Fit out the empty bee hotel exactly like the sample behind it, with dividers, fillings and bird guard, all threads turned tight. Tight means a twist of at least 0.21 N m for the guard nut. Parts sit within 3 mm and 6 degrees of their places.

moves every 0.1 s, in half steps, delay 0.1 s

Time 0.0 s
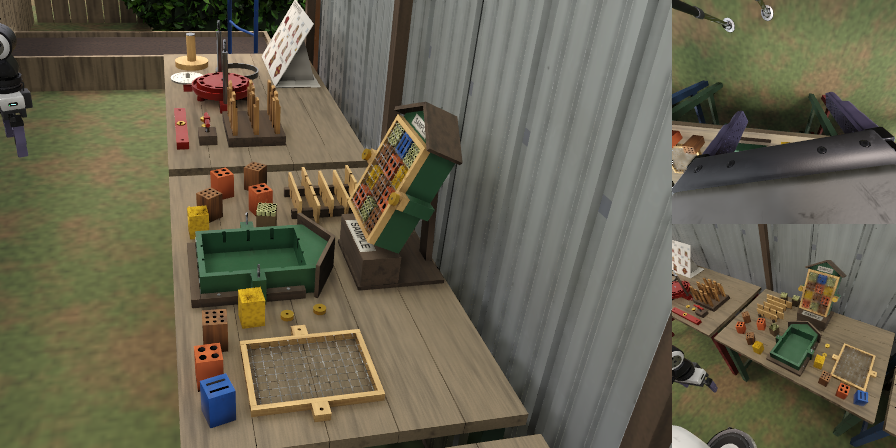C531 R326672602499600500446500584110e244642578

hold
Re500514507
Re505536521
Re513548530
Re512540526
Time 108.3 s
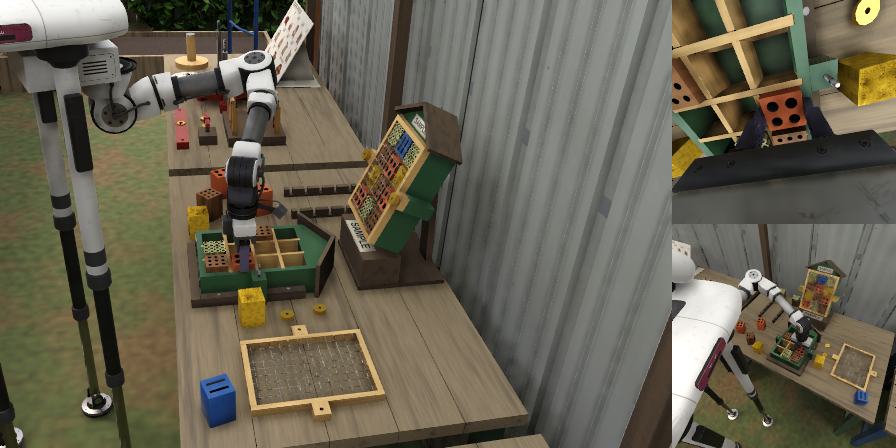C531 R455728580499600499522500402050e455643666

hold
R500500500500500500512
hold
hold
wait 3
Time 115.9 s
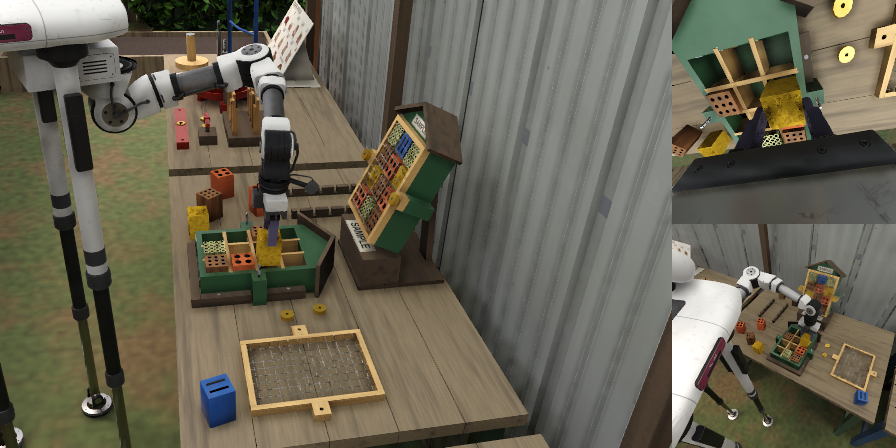C531 R470712582494600505522506403050e454639667

R505504496
R502508499498500497500
R497516502494500492500
R492528503492500489500
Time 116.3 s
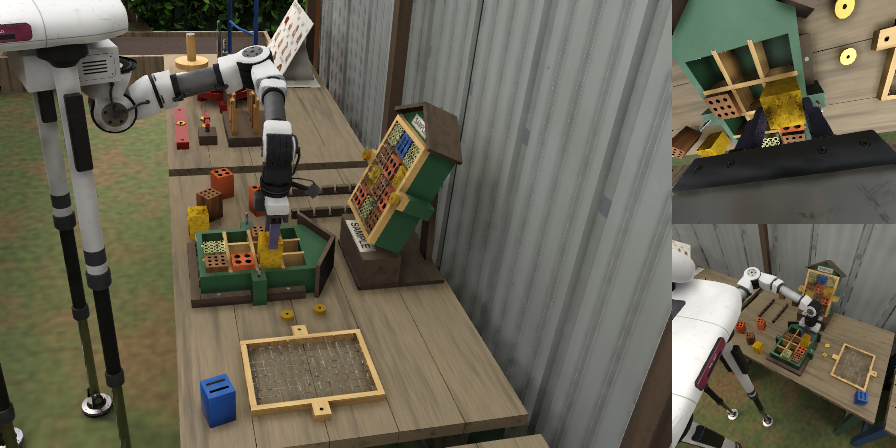C531 R471713582495600505522506403050e454640666

R492540503493500490500
R494546502
R498546501
R500540500
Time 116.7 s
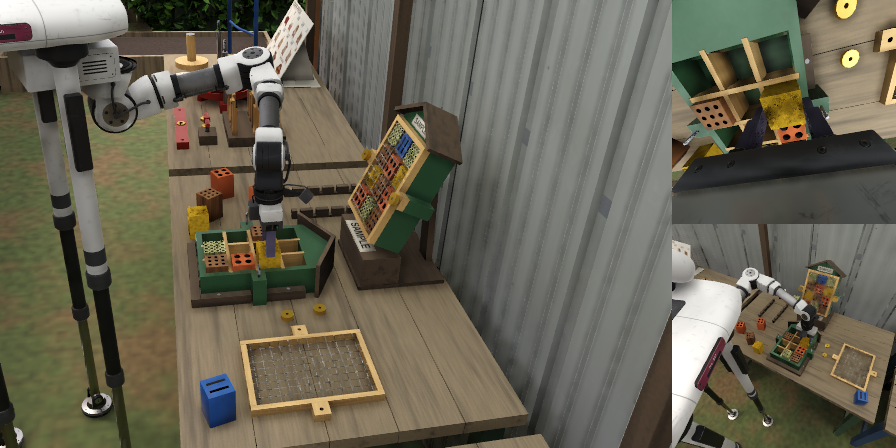C531 R469721583501600500522500402050e454642670

R500530500
R500518500
R500508500
hold
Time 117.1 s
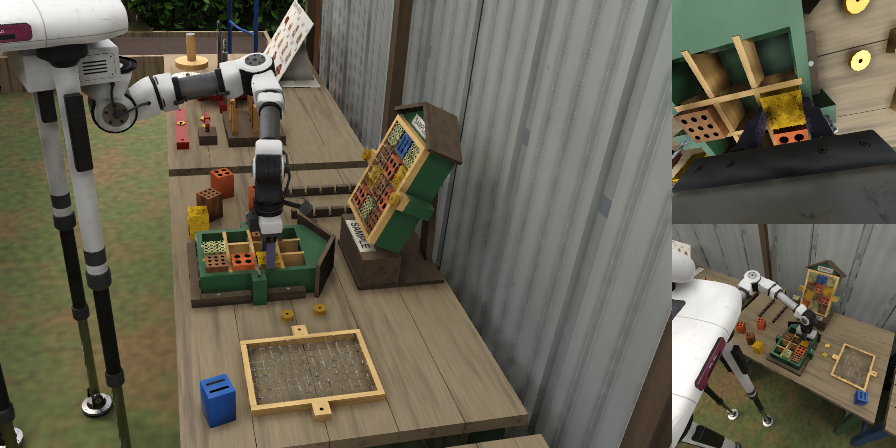C531 R470727583501600500522500402050e455645669

hold
R500500500
hold
R500500500500500500513
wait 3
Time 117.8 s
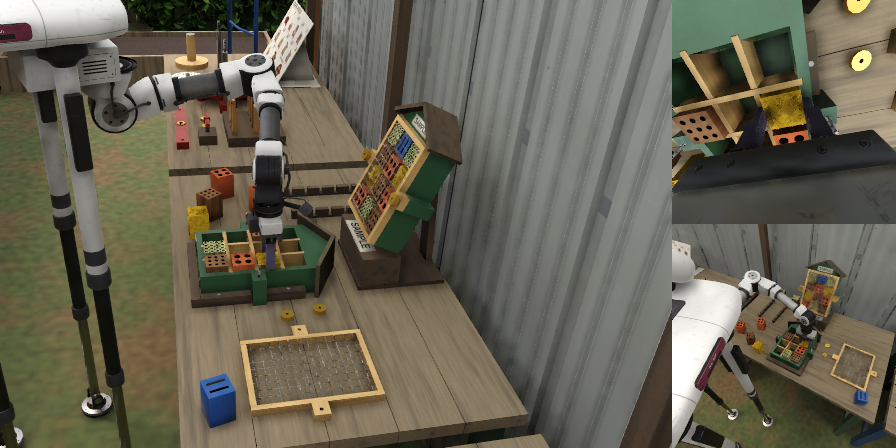C531 R470728583501600500522500402061e455645669

hold
hold
R500486500
R501472504500498500504
R507462530500492500500
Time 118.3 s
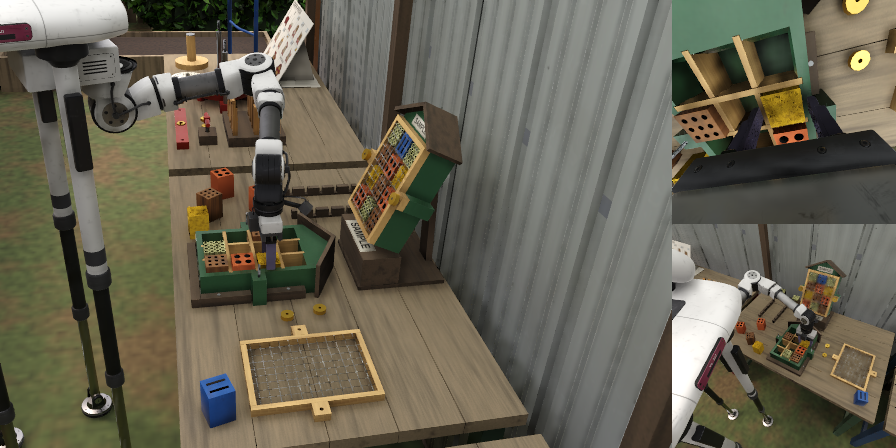C531 R470726583501600500522500402063e455645669

R513462558498484501500
R518472589498470504500
R522482603499460506500
R523492612499454506500
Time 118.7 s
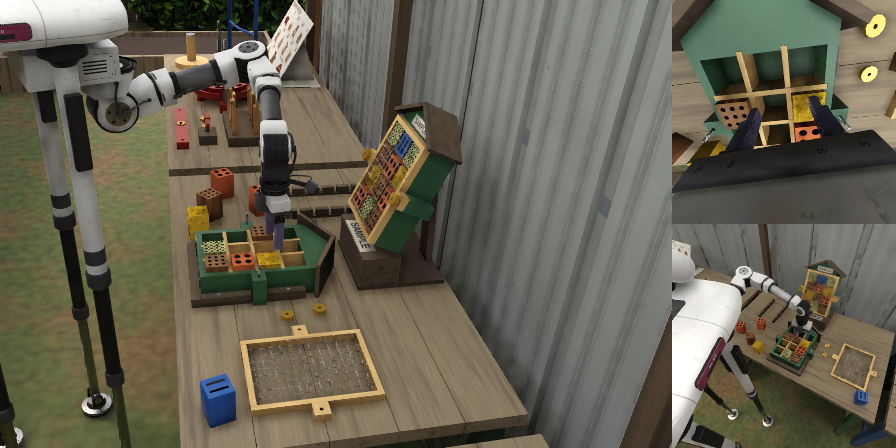C531 R473719599499600499540499409067e448640684

R525498611498454507500
R528500609496454505500
R532500608496454505500
R541500606498454504500
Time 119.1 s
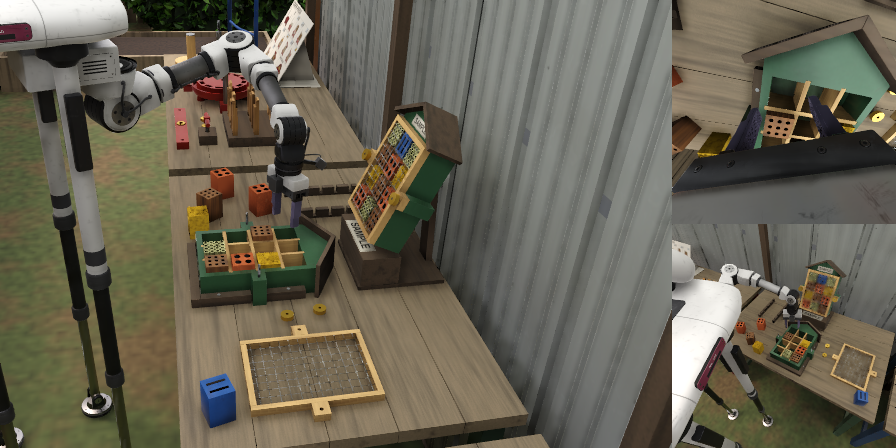C531 R479718622496600496568499427067e436639700

R549500603498454504500
R559502596497456502500
R567502590495456504500
R577500580495454504500e494522512
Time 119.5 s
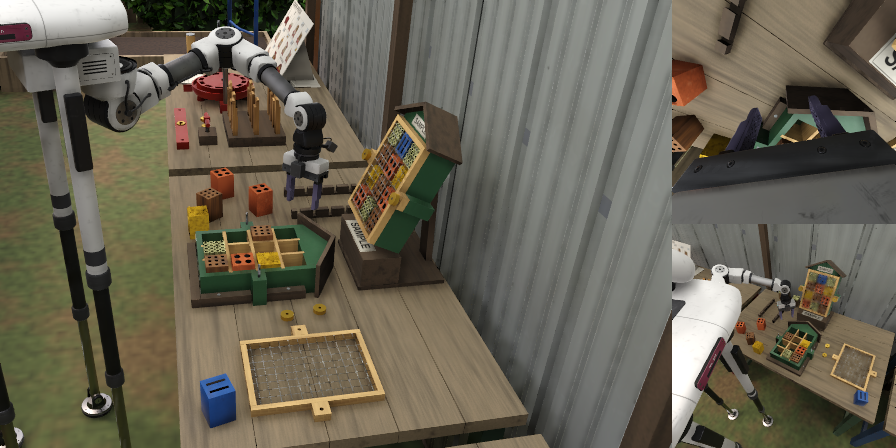C531 R490719642496600491588500452067e429641708

R586500573495454504500
R595502561496454501500
R600502555496454501500
R603502546496456501500
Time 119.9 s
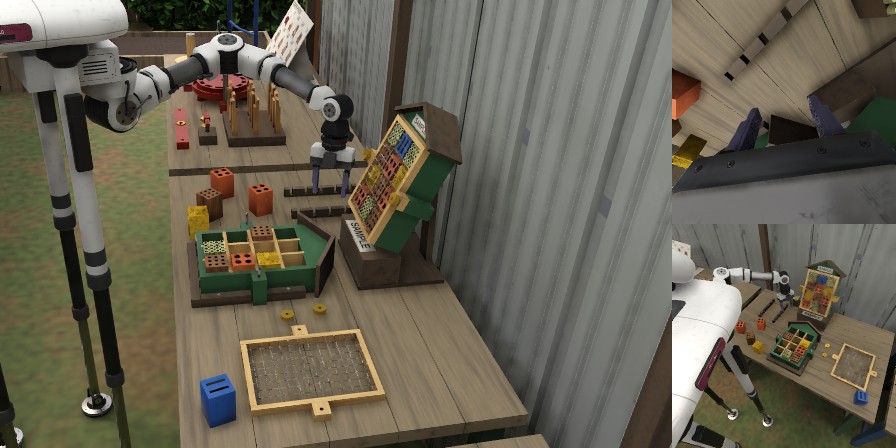C531 R507718654497599487598500479067e431645707

R609502539496456501500
R609502534496454498500
R609502534496454498500
R603504531496460498500
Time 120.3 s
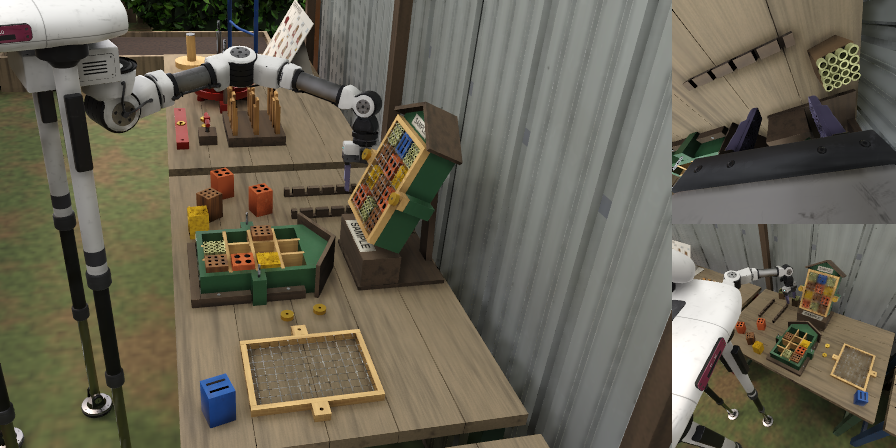C531 R529718662501598483599501512067e440650698

R589506526498466497500
R564508520500478497500
R541506512500488497500
R521504505
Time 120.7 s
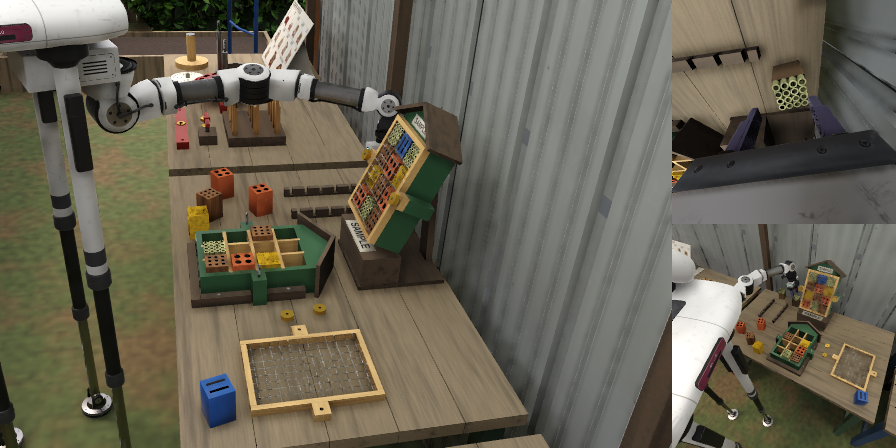C531 R545719667506598481595501532067e450656683

R510502503
hold
hold
hold
hold
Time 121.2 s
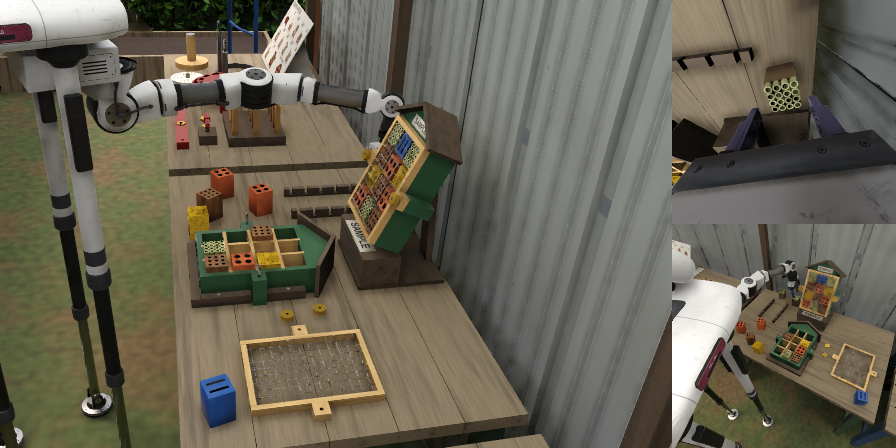C531 R547720668507598481594500533067e452658679

hold
R500510497
R502522496
R502534496
R502536499500502500500
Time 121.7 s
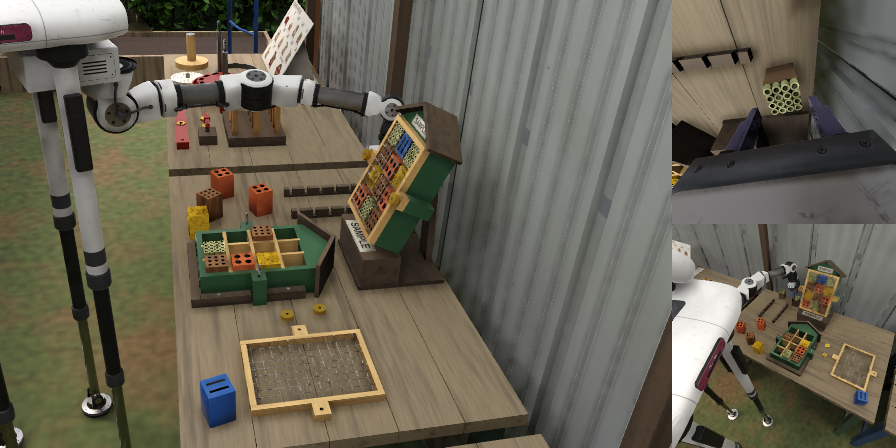C531 R547724667507598481594500533067e453660679

R500532500
R500524500
R500514500
hold
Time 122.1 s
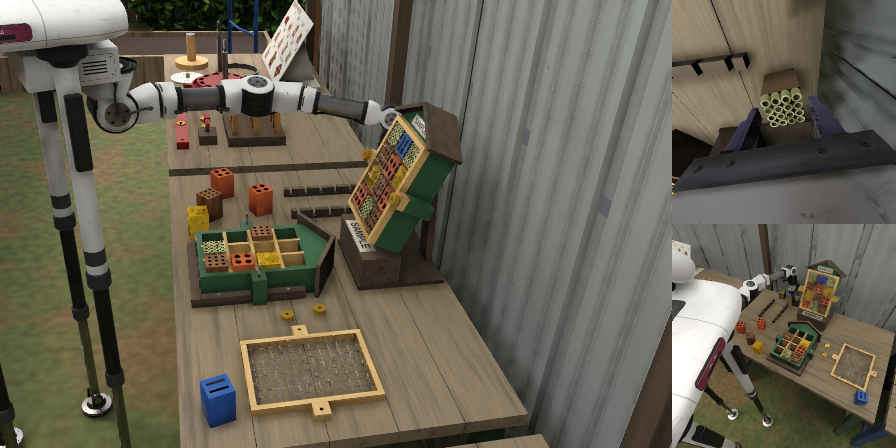C531 R547729668507598481595500532067e453663678

hold
R502498499500500500478
hold
hold
hold
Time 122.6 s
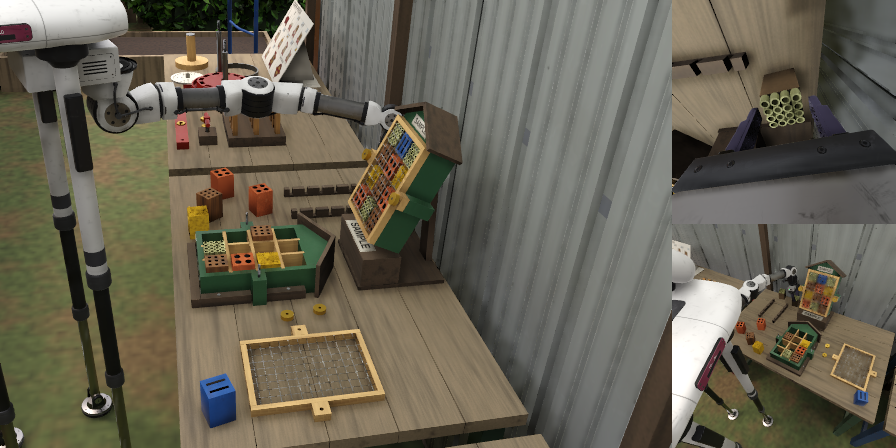C531 R547729667507598481595500532067e453663677

R498500501
hold
hold
R500500500500500500493
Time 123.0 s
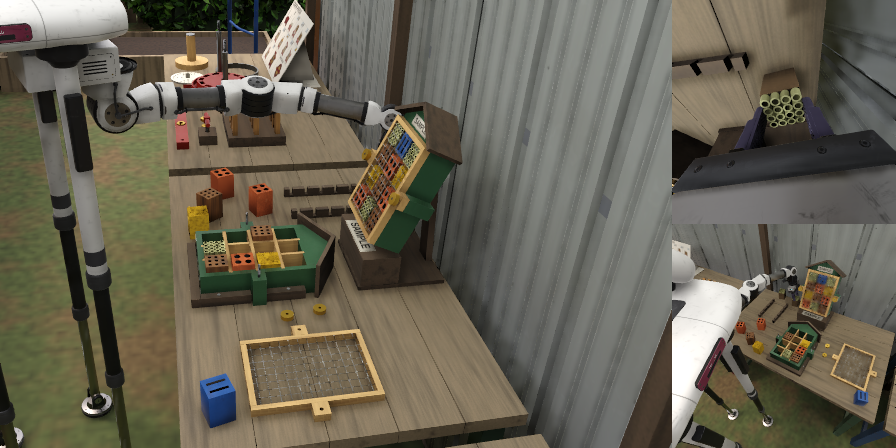C531 R547729667507598481595500532050e453663678

hold
R500500500500500500504
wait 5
R500486500
R500466500500502500500
R496438498500514500500
R492418496500526500500
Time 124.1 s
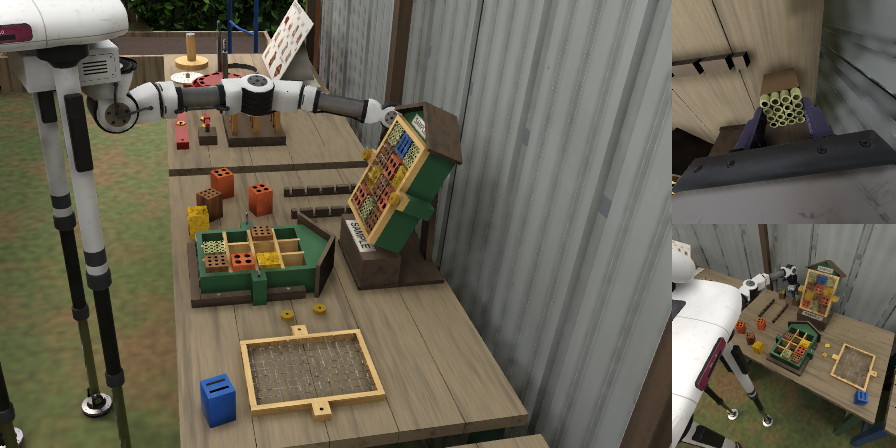C531 R547726668507598481595500532050e453661678

R482400496500536500500
R468394494500544503500
R447398489500548503500
R428414483500550500500
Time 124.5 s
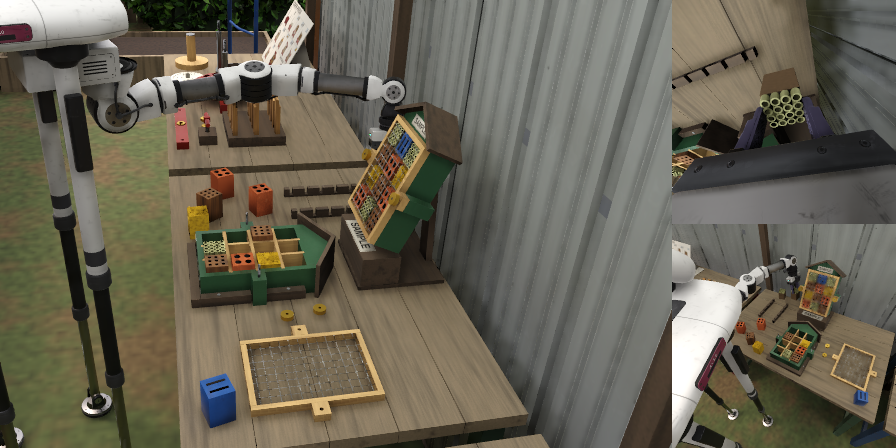C531 R543707667502598481600500508050e452652679

R407442479499550498500
R392468475498550501500
R386486467498548501500
R387494459498548501500
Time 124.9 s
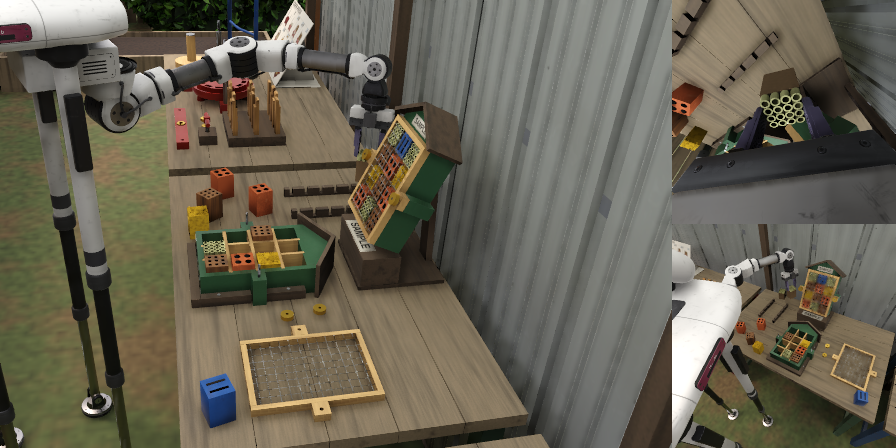C531 R522694662495598482595500469050e437639699

R392500448498550501500
R398500439498550501500
R408502426498550501500
R417500417498548501500
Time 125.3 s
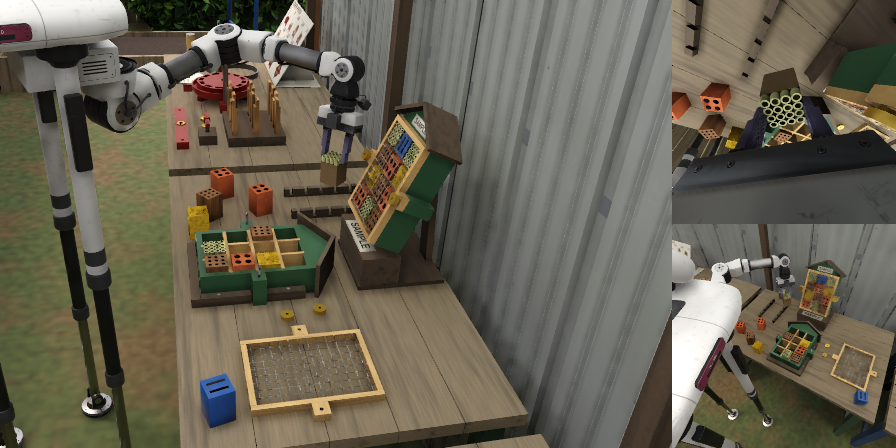C531 R501693651489598485579499438050e429636706

R428500406498548501500
R436502400500550500500
R442510398500550500500
R448520402500548500500
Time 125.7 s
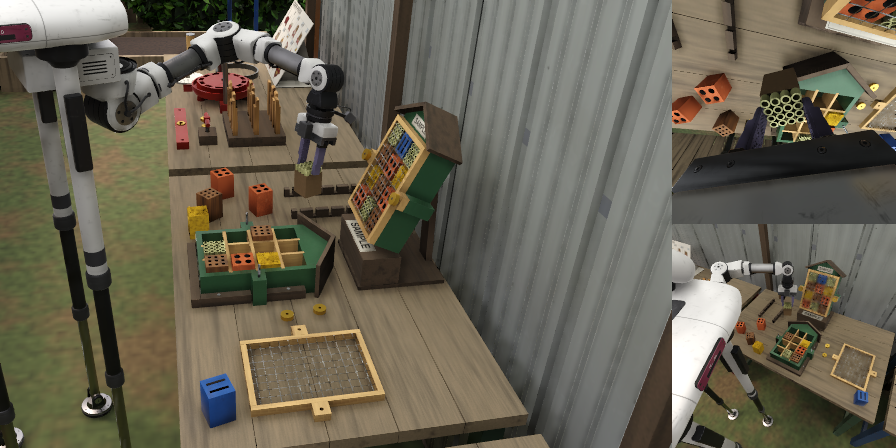C531 R486694632484598490552500415050e434635701

R457538418498544501500
R468552437498536501500
R481550464498524501500
R491538484500514500500
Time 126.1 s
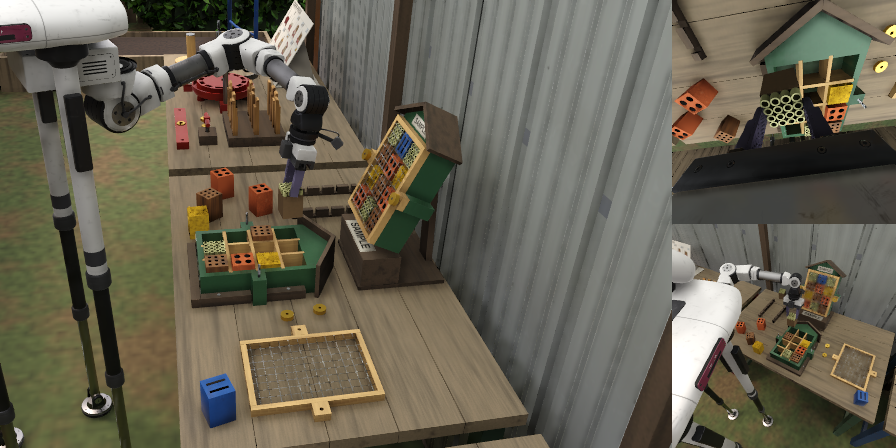C531 R478702617481598495526500403050e440640695

R498522497
R500510500
hold
R500500500
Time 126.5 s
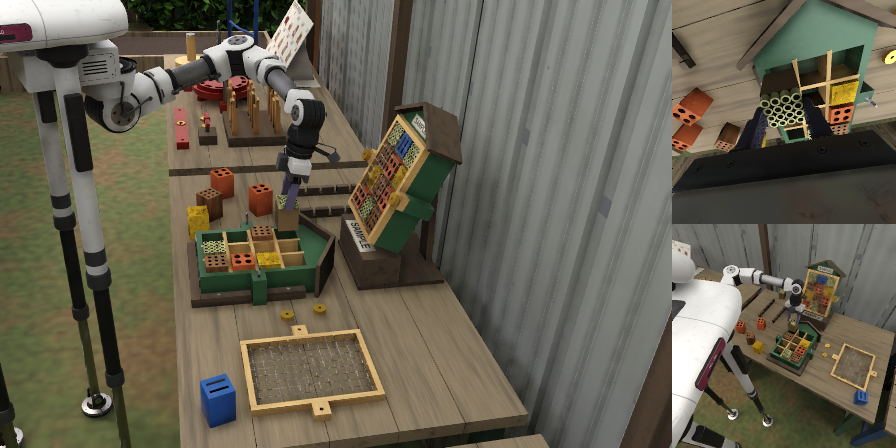C531 R477706616481598495522500402050e441641695

hold
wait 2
R500516497505500506500
R502532496510500513500
R504532495508500511500
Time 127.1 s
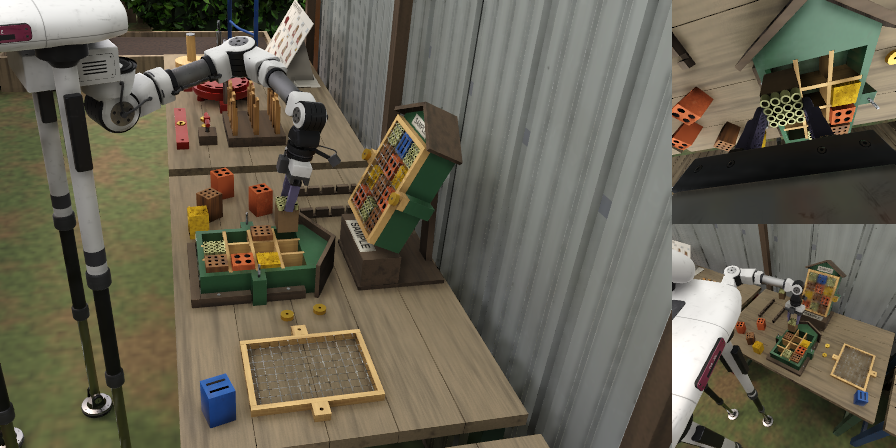C531 R478710615477597498522504402050e443643692

R503520498
R502508499
R503504498
R502508499498500497500
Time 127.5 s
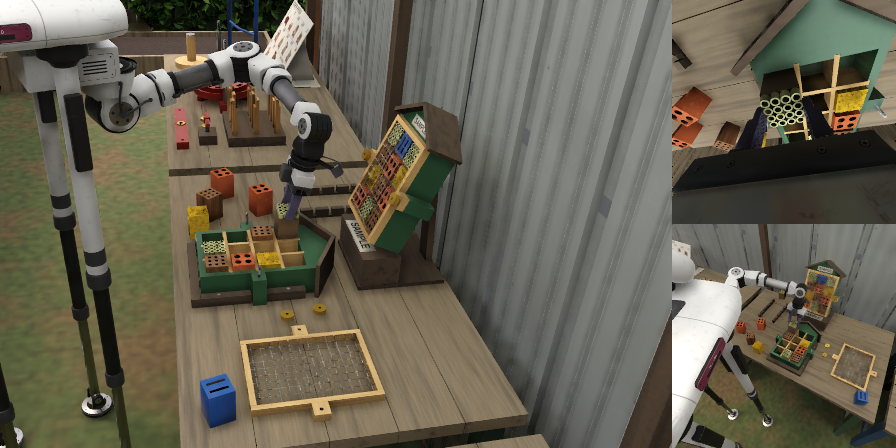C531 R478712615475597500522506403050e445644690

R498516501494500492500e491516519
R494528505493500490500
R492538503493500490500
R494546502
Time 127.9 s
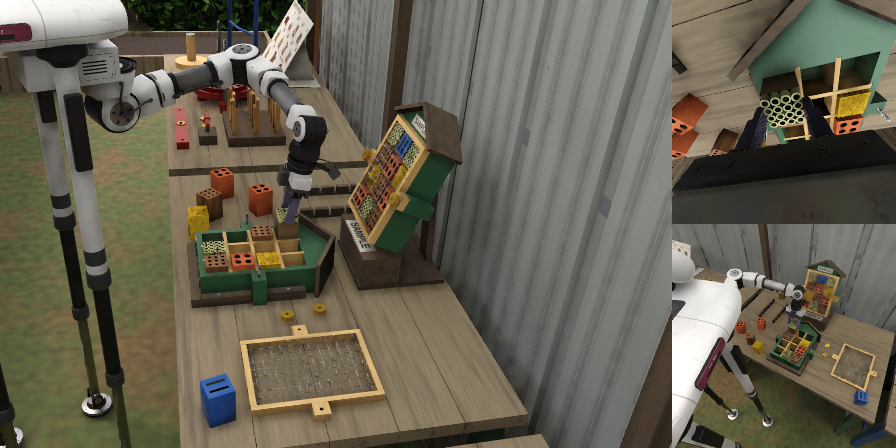C531 R477716615480598497522501402050e444647693

R498546501
R500540500
R500530500
R500518500
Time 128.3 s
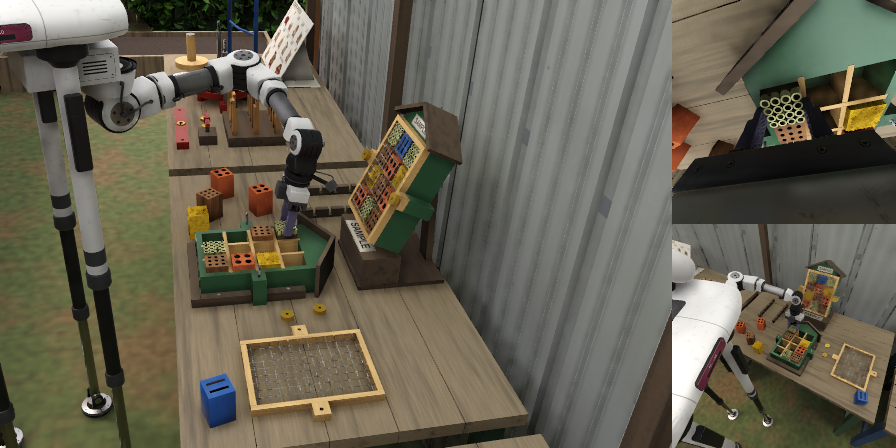C531 R477726615481598496522500402050e443652694

R498510501
hold
hold
R500502500500500500513
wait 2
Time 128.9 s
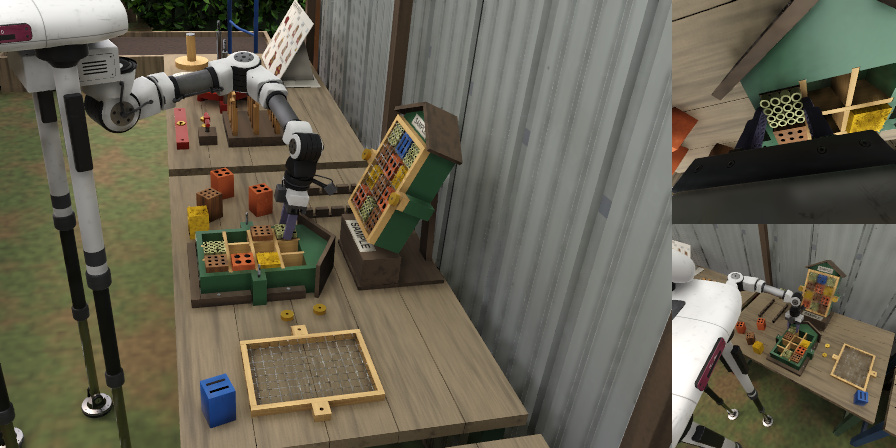C531 R477727615482598495522500402050e443652695

hold
hold
hold
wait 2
R500484500
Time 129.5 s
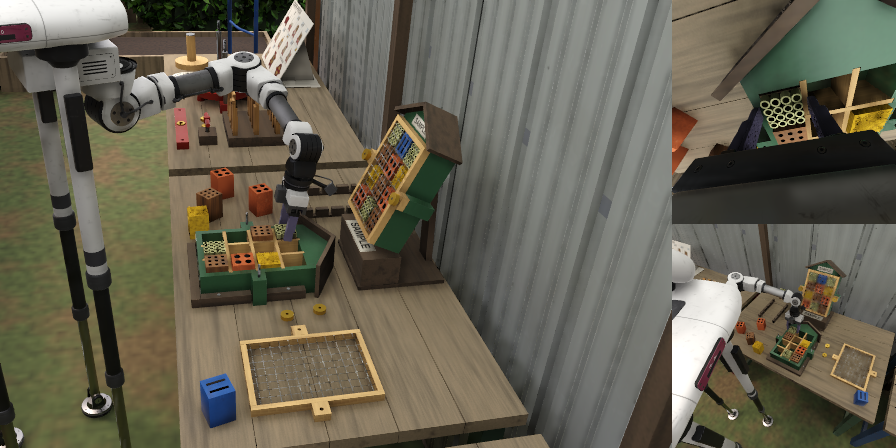C531 R477727615482598495522500402063e443652695

R502470503500500500504
R511462529500498497500
R523462558502496496500
R532462583502494493500
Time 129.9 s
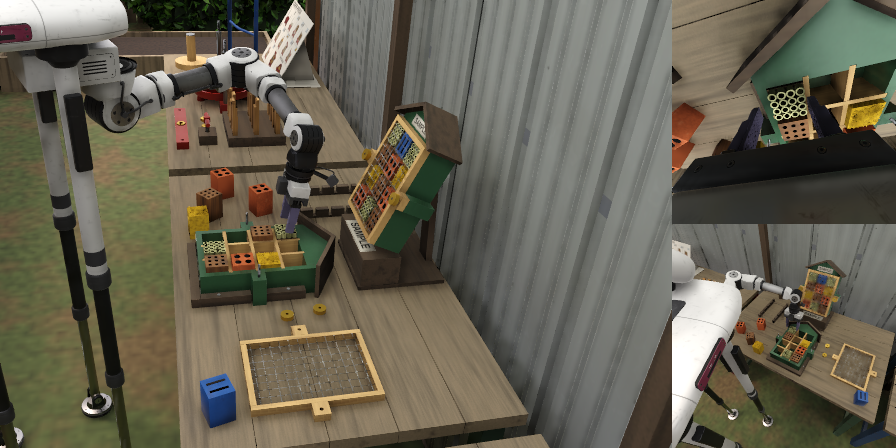C531 R478722619483598496522500403066e442650696

R539464596503494490500
R545470601503492488500
R554476600503492488500
R561484596504492489500
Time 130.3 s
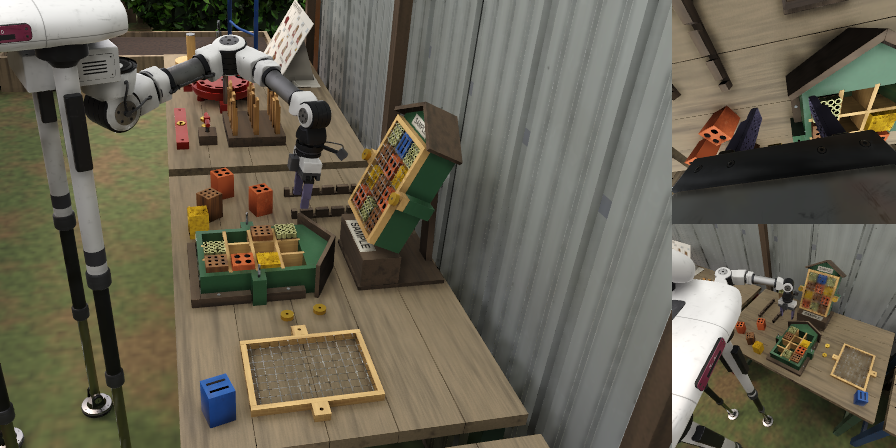C531 R487715638490599497527500404067e433645705

R565490594504492489500
R569496593504492489500
R574498590504492489500
R577502587504492489500
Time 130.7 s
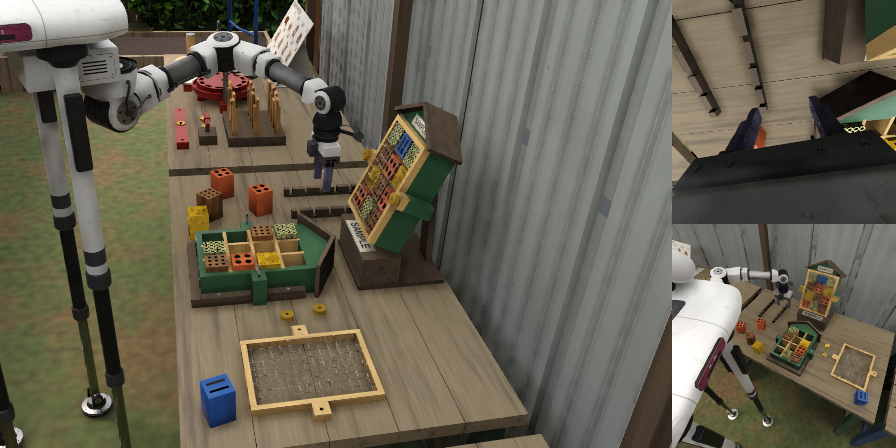C531 R502712660498600499533500406067e429644709

R577504585506492488500
R577506585506492488500
R581506582506492488500
R582508581504492489500
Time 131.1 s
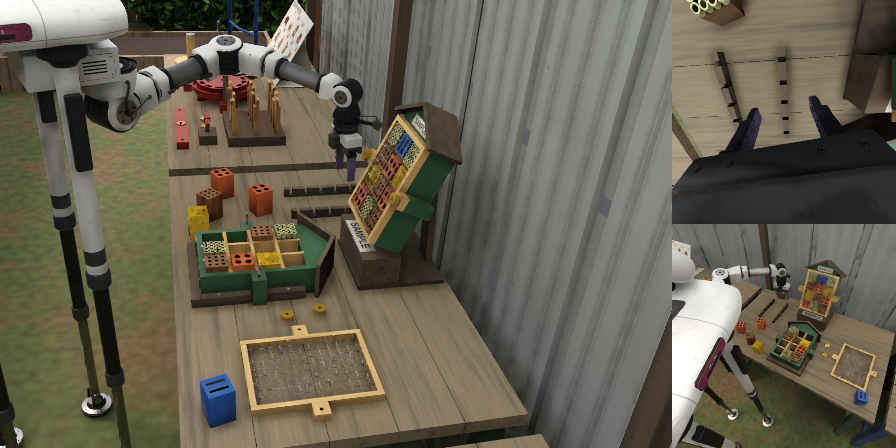C531 R517713675505600502538500408067e430646708

R582510581504492489500
R581512582506492488500
R579512581506492488500
R575514574507492490500
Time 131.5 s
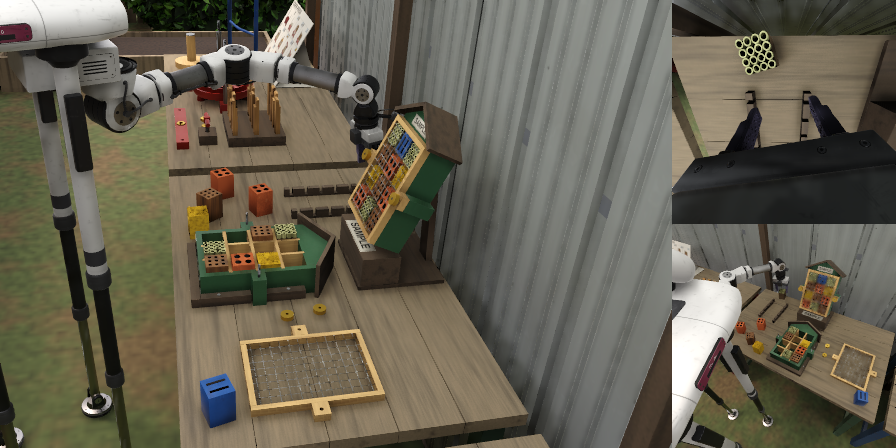C531 R535715694513599506544500410067e438652701

R564518562506494491500
R545522541
R526520525502498496500
R514514509
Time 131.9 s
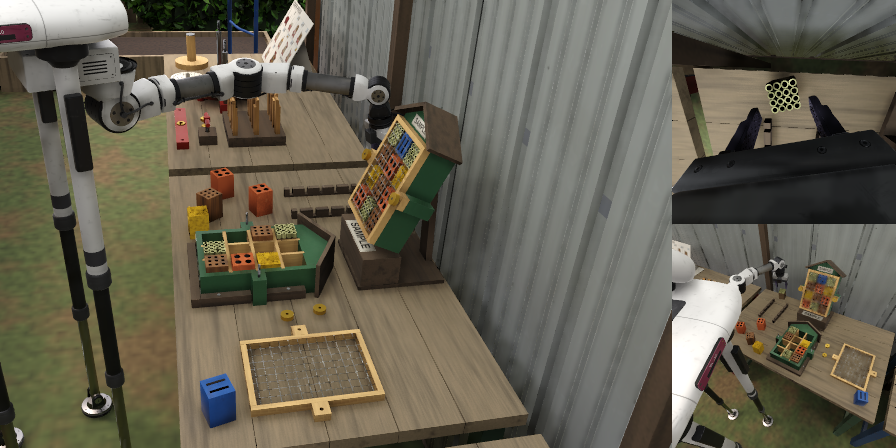C531 R545718704516598509547500412067e444656694

hold
hold
R500500500
hold
hold
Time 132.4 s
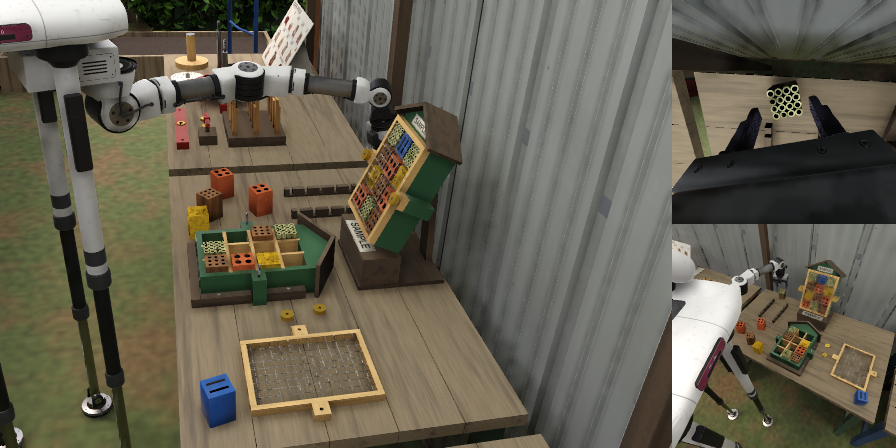C531 R546720705517598509547500412067e446658692

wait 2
R500512500
R500524500
R502534499
R502536499
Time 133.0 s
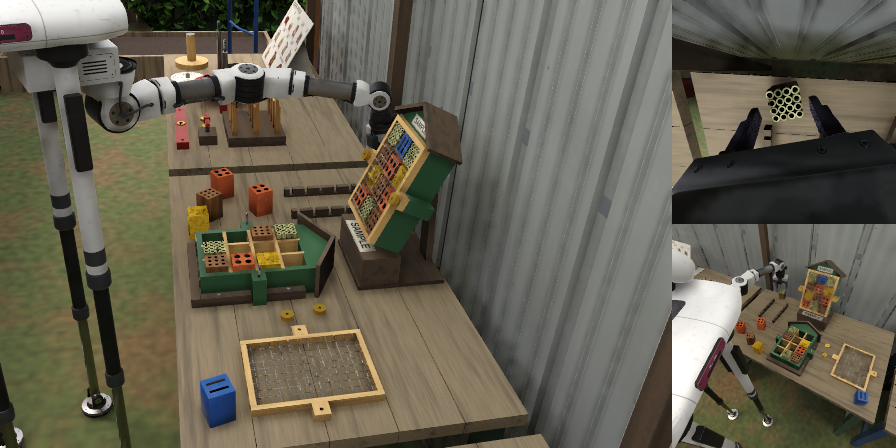C531 R546723705517598509547500412067e446659692

R499532498
R499524498
R500512500
hold
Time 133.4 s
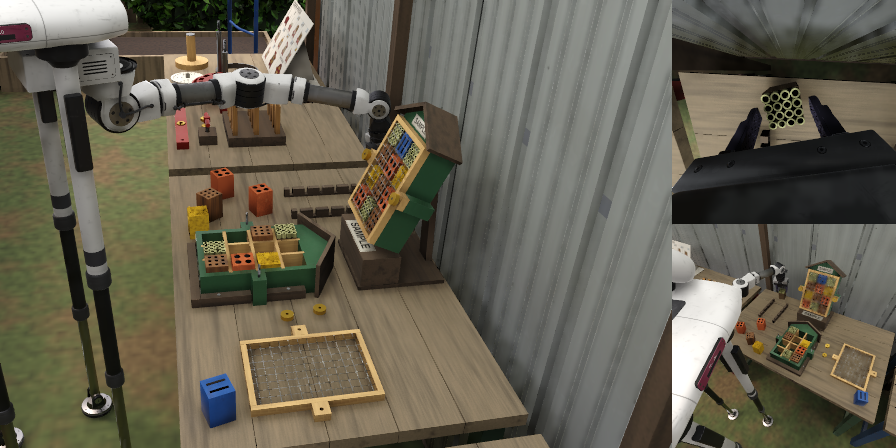C531 R546729704517598509547500412067e446662691

hold
R500500500500502500478
hold
hold
hold
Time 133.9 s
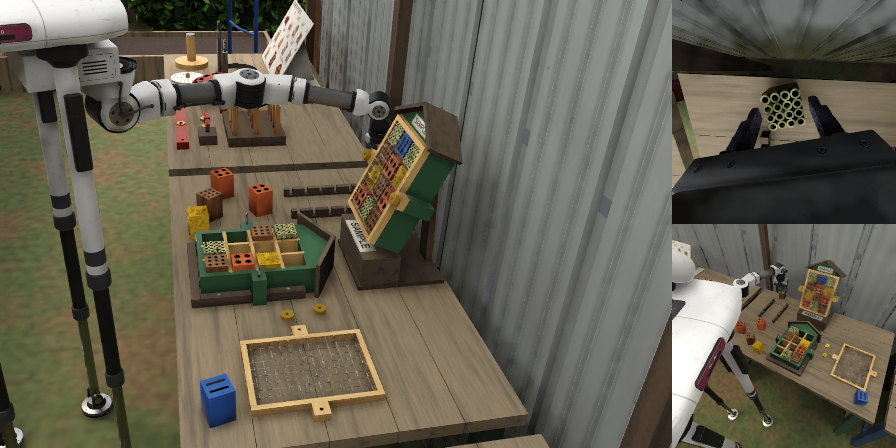C531 R546729704517598509546500411052e446663691

hold
hold
R500500500500500500493
hold
R500500500500500500504
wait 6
R500484500
R500466500
R498436497
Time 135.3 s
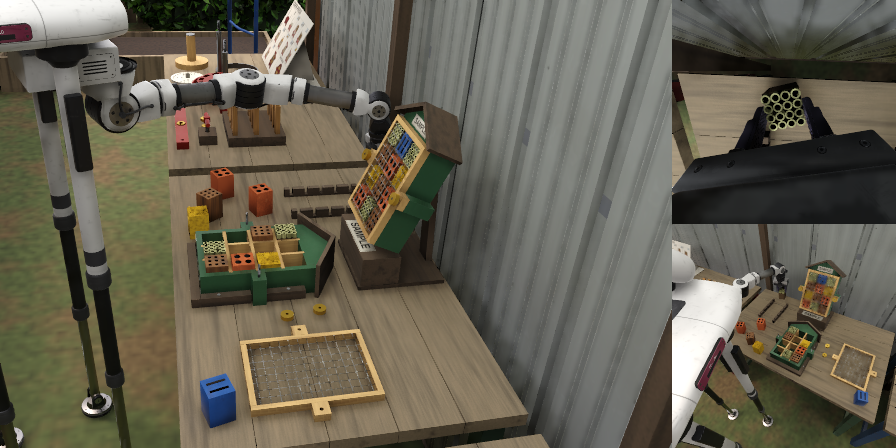C531 R546728704517598509546500411050e446662691

R493416490500502500500
R483400477500504500500
R474398462500506500500
R462406446500506500500
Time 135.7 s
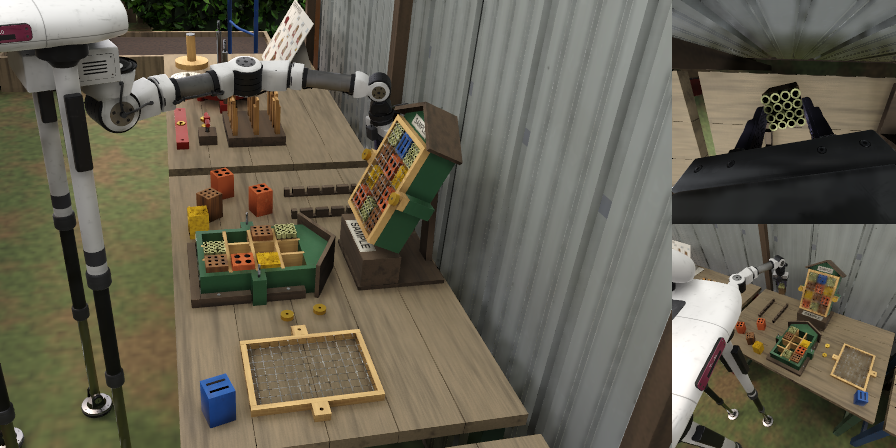C531 R544712702518598509545500411050e444653694

R451422430498506501500
R441444417498506501500
R436464410498506501500
R433482406498506501500
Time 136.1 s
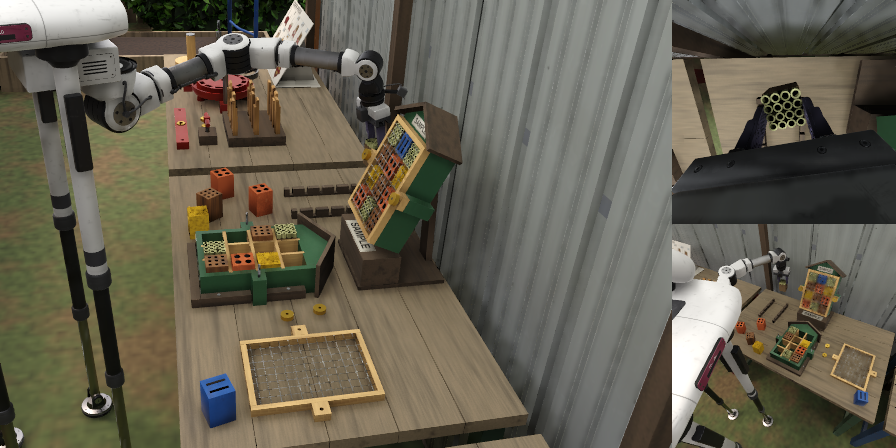C531 R535696689518598509541500409050e436641702

R430492402498506501500
R432498398498506501500
R434500397498506501500
R438500396498506501500
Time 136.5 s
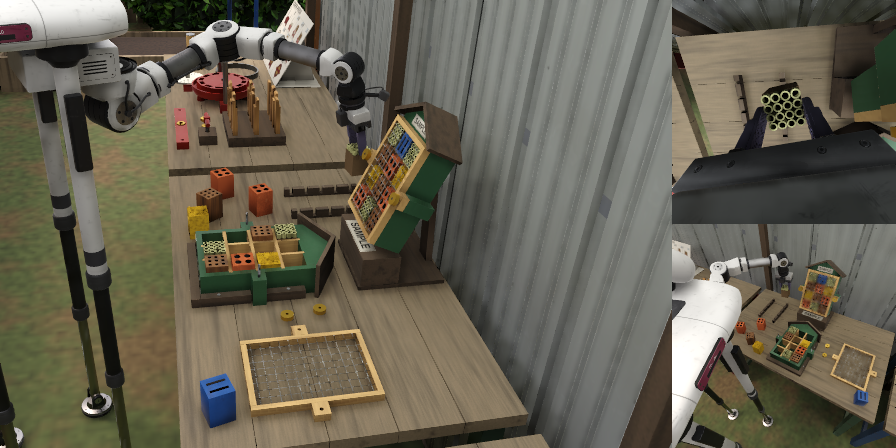C531 R521694669518598508537500407050e429635706

R441502397500506500500
R443500393500506500500e513490483
R446500390498506501500e523512483
R451500390498506501500e532520476
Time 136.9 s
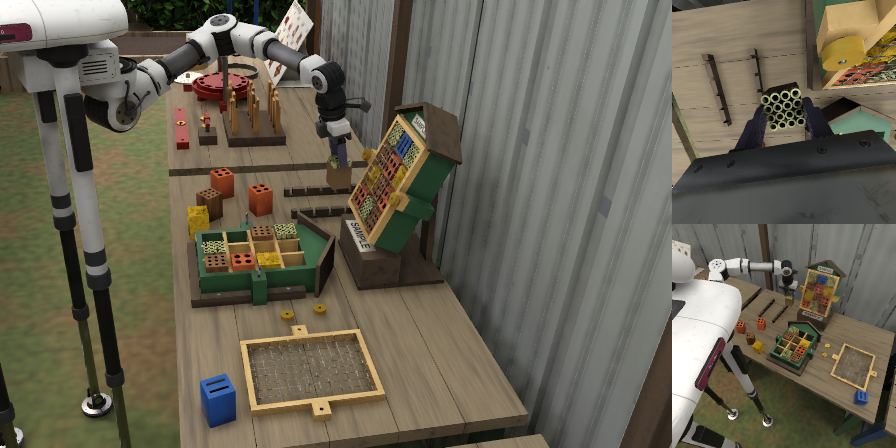C531 R508694648519598507533501406050e430631704

R452502391498506501500e535512467
R455500389500506500500e537498455
R457498388500506500500
R460502388500506500500
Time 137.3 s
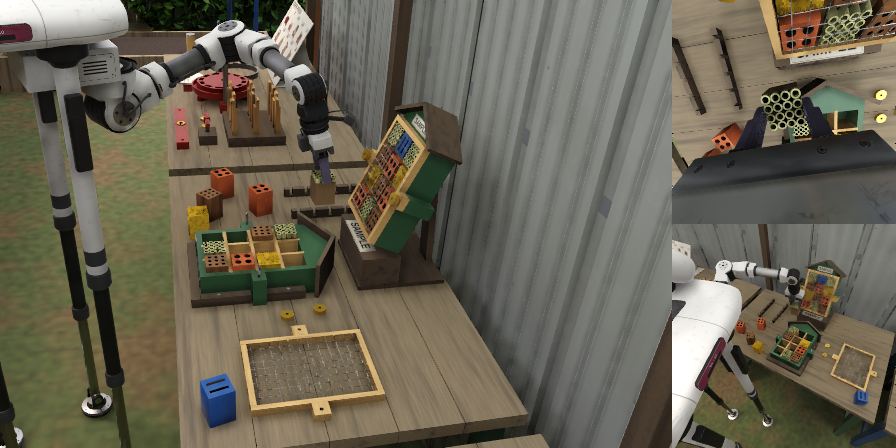C531 R498694626519598506529500404050e436633697

R461506387498506501500
R462514389498506501500
R463522393500506500500
R467536405500506500500
